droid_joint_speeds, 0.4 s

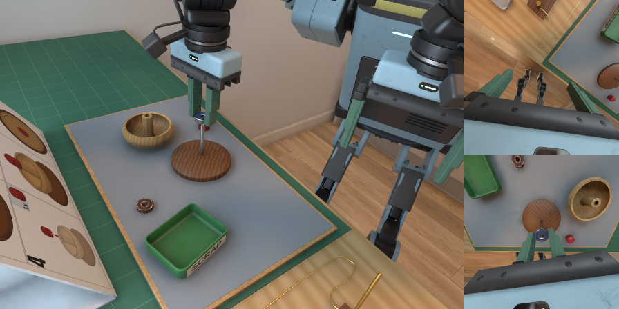R joints -29 125 64 105 106 -85 -124, 500 -310 119, 1 0 -100, -18 -98 0, 27. L joints 136 9 -87 82 -75 97 -106, 502 -10 176, 0 0 -100, 0 -100 0, 110. Torso joints 366. Base. Camera 908 -41 426, -70 -35 -63, -51 86 9

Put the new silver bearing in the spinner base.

[-0.09, -0.01, -0.07, 0.04, -0.09, 0.13, 0.02, 1.00, 0.00, 0.00, 0.00, 0.00, 0.00, 0.00, 0.00, 0.00, 0.000, 0.000, 0.000, 0.000]
